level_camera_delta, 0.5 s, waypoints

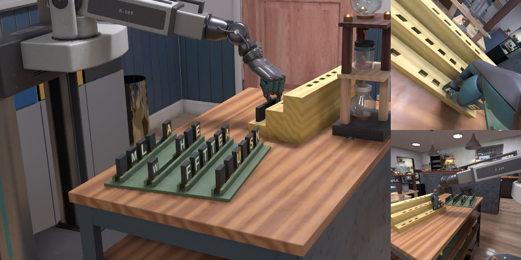R 215 587 1933, 0 100 -1, 81 -1 -59, 0, tips 15 37 122, 16 63 122, 7 33 70, -8 29 64, -17 31 56. Camera 664, -2 33 94, 100 5 0

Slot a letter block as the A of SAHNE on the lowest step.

R500500500500500500504t500494500i499504500m500500505r500500503l500500504
